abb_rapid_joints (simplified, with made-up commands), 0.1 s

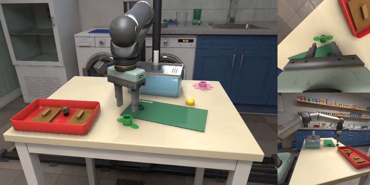R joints -26 49 -38 56 28 83 26, 684 107 64, -1 0 -100, -50 -86 0, 51. Torso joints 320. Camera 1230 224 360, -90 -13 -41, -14 99 -1
MoveAbsJ [-26.5,48.6,-37.6,56.0,27.6,83.3,26.0], v10, fine, tool0;
g_MoveTo 51.3;
Set_torso [320.1];

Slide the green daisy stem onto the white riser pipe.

MoveAbsJ [-26.1,49.9,-37.3,55.5,28.0,82.2,26.7], v150, fine, tool0;
